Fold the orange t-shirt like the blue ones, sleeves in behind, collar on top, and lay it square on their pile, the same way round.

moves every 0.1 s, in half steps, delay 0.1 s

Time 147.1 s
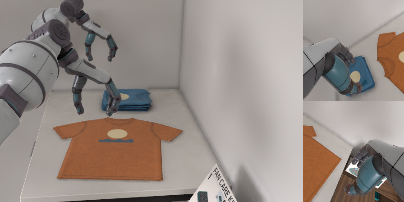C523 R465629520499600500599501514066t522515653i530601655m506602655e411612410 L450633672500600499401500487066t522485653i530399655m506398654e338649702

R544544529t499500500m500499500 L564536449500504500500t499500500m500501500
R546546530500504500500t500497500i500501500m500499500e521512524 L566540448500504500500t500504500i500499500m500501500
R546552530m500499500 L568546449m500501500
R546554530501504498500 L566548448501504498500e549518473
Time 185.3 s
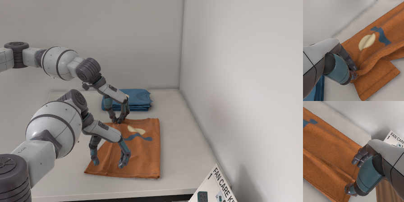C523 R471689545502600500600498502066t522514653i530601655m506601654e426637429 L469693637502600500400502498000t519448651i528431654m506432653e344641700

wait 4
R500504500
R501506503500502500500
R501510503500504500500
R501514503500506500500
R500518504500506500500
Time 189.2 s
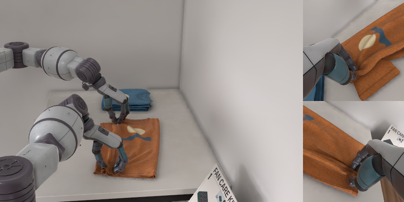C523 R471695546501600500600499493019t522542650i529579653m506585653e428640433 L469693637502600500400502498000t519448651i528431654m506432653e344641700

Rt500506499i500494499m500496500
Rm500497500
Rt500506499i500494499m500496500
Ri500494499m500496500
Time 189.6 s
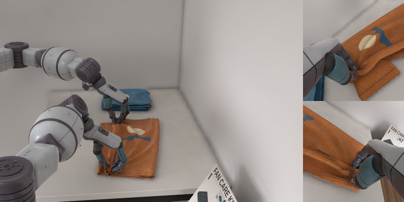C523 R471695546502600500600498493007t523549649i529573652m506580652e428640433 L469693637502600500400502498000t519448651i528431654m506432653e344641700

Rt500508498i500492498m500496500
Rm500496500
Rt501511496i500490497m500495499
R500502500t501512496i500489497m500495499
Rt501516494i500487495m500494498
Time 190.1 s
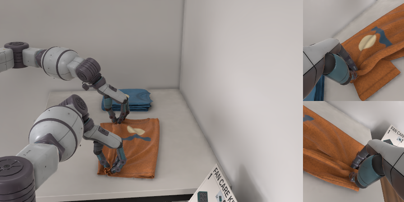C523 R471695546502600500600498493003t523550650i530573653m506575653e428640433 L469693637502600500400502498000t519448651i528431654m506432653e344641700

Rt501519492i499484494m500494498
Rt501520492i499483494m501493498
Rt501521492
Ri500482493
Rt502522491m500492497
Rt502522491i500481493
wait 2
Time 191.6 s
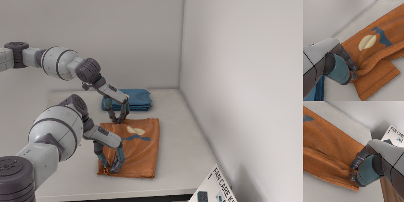C523 R471695546502600500600498493001t523550651i529572655m506572654e428640433 L469693637502600500400502498000t519448651i528431654m506432653e344641700

Rt502525489
Ri500479491
hold
R501500498 L502498501
R501494498 L502494501
R504490497 L503490499
R504488497 L503488499
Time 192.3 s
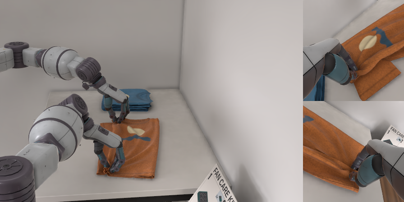C523 R471694546502600500600498493001t522550651i527572654m506571654e428640433 L469693638502600500400502498000t519448651i528431654m506432653e345641700

R502486496500498500500 L504486500
R503486495 L504484500
R505484494 L504482500
R505484494 L506482501
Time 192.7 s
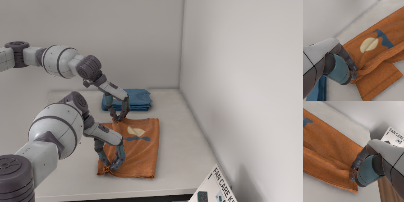C523 R471692546502600500600498494001t522550651i527572654m506571654e427638432 L470690637502600500400502498000t519448651i528431654m506432653e345640700

R505482494 L508482502
R507480495500498500500 L509480500
R510478494 L512476499
R512478495 L513474500
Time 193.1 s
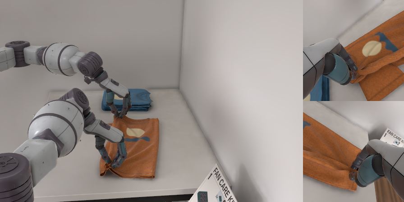C523 R473688544502600500600498495001t522550651i527572654m506571654e427636431 L472686638502600500400502498000t519448651i528431654m506432653e347639699

R514478494499498497500 L518474500
R518476496 L520476501499500497500
R521474495 L522474500e514490494
R522472496501500498500 L524472501500500496500e514486494
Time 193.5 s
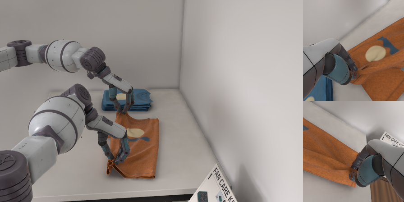C523 R476683543503600500600497496001t522550651i527572654m506571654e426634430 L475681637502600500400502498000t519448651i528431654m506432653e349638698

R524472496500500496500 L529470501
R526474497500498496500e500484500 L530472499
R527472500500498496500e500482500 L532468498500500496500
R528472498500500496500e501484503 L531468500501500494500
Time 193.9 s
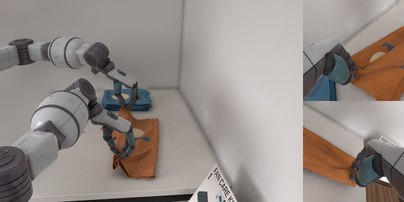C523 R481678543505600500600495497001t522550651i527572654m506571654e426631430 L481675638504600500400504498000t519448651i528431654m506432653e353636697

R528470498500500496500 L530468502501500494500
R527470500501500494500 L531470500501500494500
R530472499499500493500 L533470501501500494500
R531474500499500493500 L536472500501500494500
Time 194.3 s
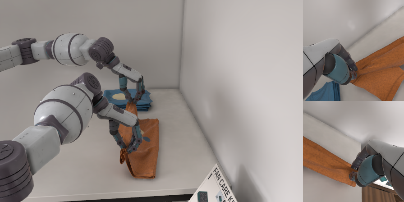C523 R487672542508600500600492497001t522550651i527572654m506571654e427628431 L487668638508600500400508498000t519448651i528431654m506432653e358635695

R531476500499500493500 L536472500499500493500
R531476500501500494500 L535476502499500493500e516488490
R530478499501500494500 L533476501501500494500
R530478499499500493500 L534478499501500494500
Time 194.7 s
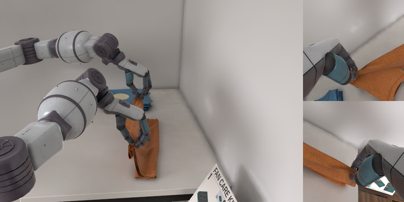C523 R493667543512599500599488497001t522550651i527572654m506571654e427626432 L495663638512599500401512498000t519448651i528431654m506432653e362633692

R530482499499500493500 L534480499501500494500
R530482502501500494500 L533482501499500493500
R529484501501500494500 L530484502
R524486501 L529486501500500496500
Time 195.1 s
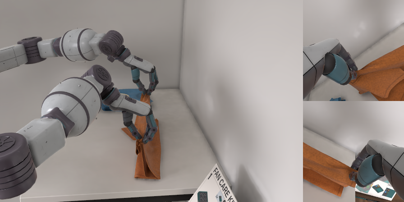C523 R500662543516599500599484497001t522550651i527572655m506571654e428625434 L502658638516599500401516498000t519448651i528431654m506432653e366632690

R524488501500500496500 L527488500501500494500
R522490500500500496500 L525490499
R521492499498500495500 L524492501500500496500
R521492499500500496500 L522490500500500496500
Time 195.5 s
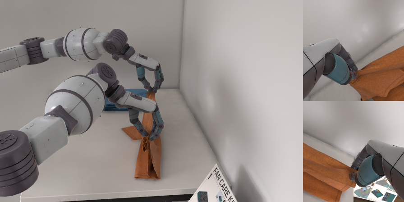C523 R505660543519598500598481497001t522550651i527572655m506571654e428624435 L508656638519598500402519498000t519448651i528431654m506432653e370632687

R519494498500500496500 L520492501
R516496499500500496500 L518494500500500496500
R513496500 L516496499e504494496
R513496500 L515496501
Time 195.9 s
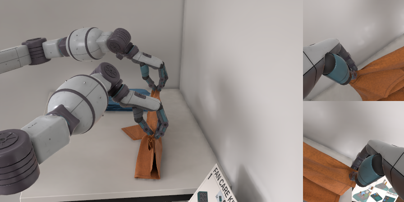C523 R509658543522598499598478497001t522551651i527572655m506571654e429624436 L512654638522598500402522499000t519448651i528431654m506432653e372632685

R513496502499500497500 L513494500501498498500
R511498501500500496500 L512498499
R511496501 L512498499500500496500
R510496498 L511496501
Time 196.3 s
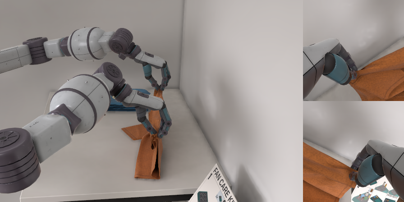C523 R512658543524597499597476497001t522551651i527572655m506571654e429624437 L515653638523597501403523498000t519448651i528431654m506432653e374631684

hold
hold
hold
hold
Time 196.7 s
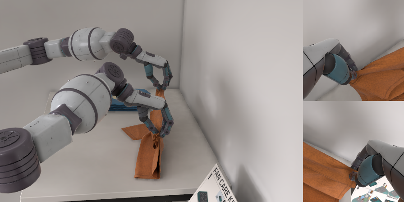C523 R513657543524597499597476497001t522551651i527572655m506571654e429624437 L517653638524597500403524498000t519448651i528431654m506432653e375631684

hold
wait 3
R500504500499500497500 L500504500
R498508499 L500510500501500498500
R498512499500500496500 L500512500500500496500
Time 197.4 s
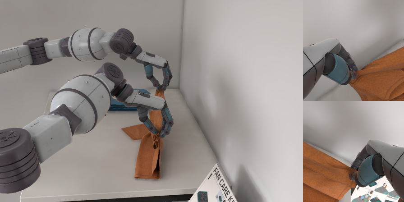C523 R513658543525597499597475497001t522551651i527572655m506571654e429624437 L517653638525597500403525498000t519448651i528431654m506432653e375631684

R500510500500500496500 L498512499500500496500
R499510502500500496500 L498512499500500496500
R497510501500500496500 L498514499501500494500
R498512499499500493500 L499514502499500493500
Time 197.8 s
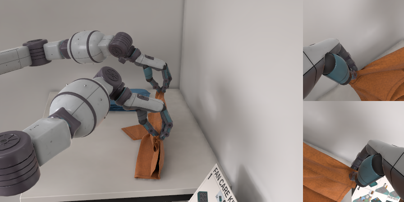C523 R513660543528596499596472497001t522551651i527572655m506571654e429625436 L517656638528596501404528498000t519448651i528431654m506432653e373633685

R496514498499500493500 L497516501499500493500
R494514499499500493500 L496516500501500494500
R491516500501500494500 L494518499501500494500
R489516499500500491500 L488518501499500493500
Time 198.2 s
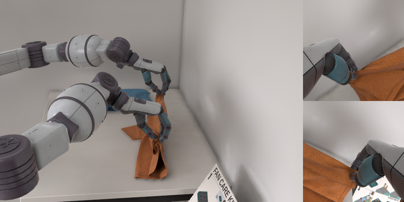C523 R512663543533595499595467497001t522551651i527572655m506571654e429627435 L516659638532595501405532498000t519448651i528431654m506432653e371636686

R485518499500498491500 L482520500500500491500
R482516500499498493500 L479518501500500491500
R480514499499500493500 L478516500500500491500e470508519
R478514500499500493500 L473514500499500493500
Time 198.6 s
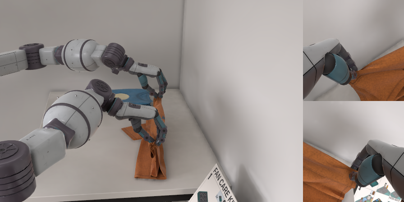C523 R509666543538593499593462498001t522551651i527572655m506571654e428630433 L513663638538592501408538498000t519448651i528431654m506432653e367639689

R473514500499500493500 L469514500499500493500
R473514500499500493500 L467512499499500493500
R471516499499500493500 L466514501501500494500
R471516499499500493500 L466514501501502494500
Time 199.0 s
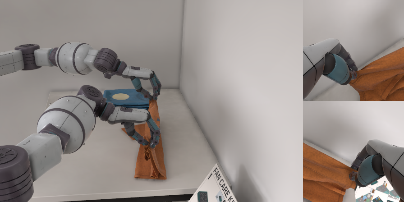C523 R504669543543590499590457498001t522551651i527572655m506571654e427632431 L507665638543590501410543498000t519448651i528431654m506432653e360641693

R473516500499500493500 L465518498499502493500
R472516502501500494500 L464518500499500493500
R471516499501500494500 L464520500501500494500
R471518499498500495500 L464518500501500494500
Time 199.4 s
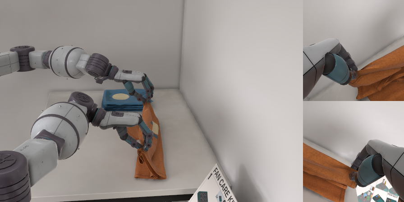C523 R498672543547588499588453498001t522551651i527572655m506571654e426634429 L500669638548588501412548498000t519448651i528431654m506432653e352644697

R471518499498500495500 L462520499500500496500e463506515
R473520500500500496500 L464522500500500496500e463504515
R471520499500500496500 L466524501
R473522500499500497500e499506497 L467526499499500497500
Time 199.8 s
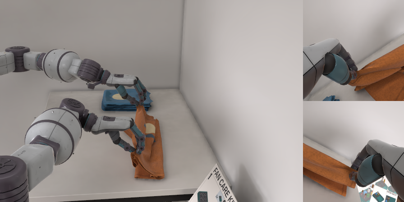C523 R493676542551586499586449498001t522551651i527572655m506571654e426637428 L492673638551586501414551499000t519448651i528431654m506432653e345646700

R473520500499500497500 L467522499499500497500
R475520501499500497500 L469524500499500497500
R473520500 L470524501
R476520499499500497500e500498500 L471526499501500498500
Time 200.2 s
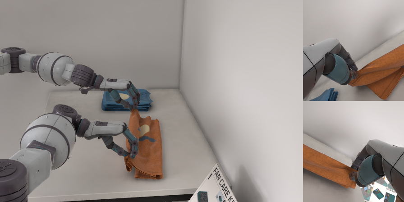C523 R487680542552585499585448499001t522551651i527572655m506571654e425638427 L486678638553585501415553498000t519448651i528431654m506432653e339648702

R478520500e502478501 L473524500501500498500
R479520501501498498500e502466505 L475522501499500497500
R481520502e503460504 L478522500
R482518500501500498500e504460506 L478520500
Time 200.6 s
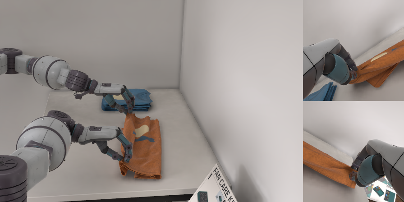C523 R483684542554584500584446499001t522551651i527572655m506571654e425635428 L480683638554584501416554498000t519448651i528431654m506432653e334650703

R483516498e504464513 L479520498
R485514499e504470513 L480516499501500498500
R487514500e504476511 L482518500
R487514500e503482508 L484516501
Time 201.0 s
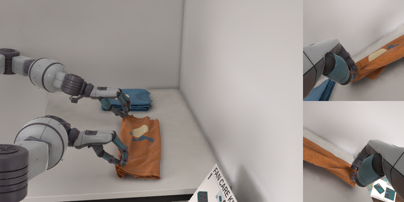C523 R479687542555584500584445499001t522551651i527572655m506571654e426628430 L476687637555584501416555498000t519448651i528431654m506432653e330651704

R487512500e503482508 L486514502
R487512498e503484508 L487514500
R489510499e503486508 L487512498
R489510499e503486508 L489510499
